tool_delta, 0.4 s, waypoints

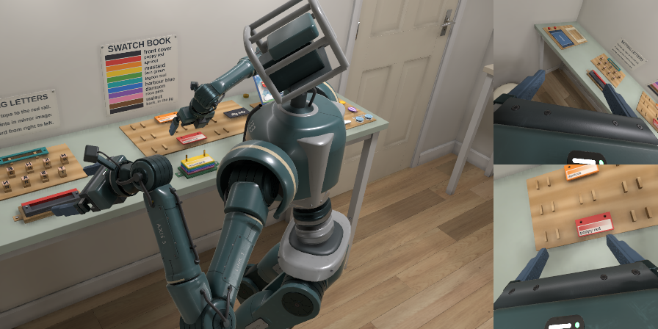R -145 827 1485, -32 81 48, 83 -1 56, 110. L -310 619 822, -82 48 32, 27 -17 95, 110. Base. Camera 934, 4 54 84, 100 -7 0

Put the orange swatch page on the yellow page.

R619528587500502499500 L500500500 B500500500
